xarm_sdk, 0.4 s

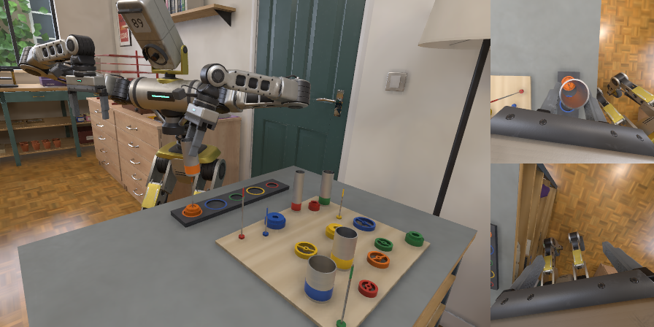R 312 -139 264, 0 0 -100, 0 -100 0, 110. L 382 264 209, 25 -23 -94, -68 -73 0, 41. Base. Camera 1043 619 427, -91 -27 -32, -30 95 4
right.set_servo_cartesian([311.6, -138.8, 264.0, -179.9, 0.0, -0.1])
right.set_gripper_position(850)
left.set_servo_cartesian([381.9, 263.6, 208.8, -179.9, -19.9, -42.7])
left.set_gripper_position(315)
base.move(0.0, 0.0, 0.0)

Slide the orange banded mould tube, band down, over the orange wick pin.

right.set_servo_cartesian([311.6, -138.9, 263.5, -179.9, 0.0, -0.1])
left.set_servo_cartesian([379.2, 262.7, 233.9, -180.0, -19.8, -42.7])
left.set_gripper_position(238)
